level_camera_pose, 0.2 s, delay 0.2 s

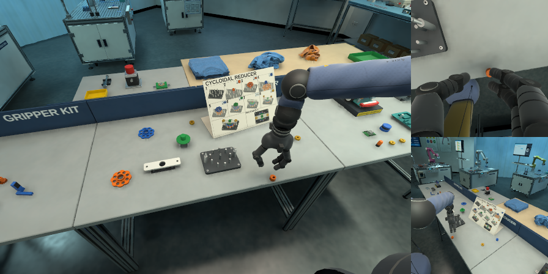R 261 652 511, -1 100 0, 100 1 -2, 37, tips 0 -31 177, 15 30 178, -15 29 178. Base. Head -13 44. Camera 747, 0 70 72, 100 0 0
R565663378499600500600501498037t500500500i500500500m500500500 B500500500 E500500

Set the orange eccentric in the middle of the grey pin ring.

R573666374500600501599500514038
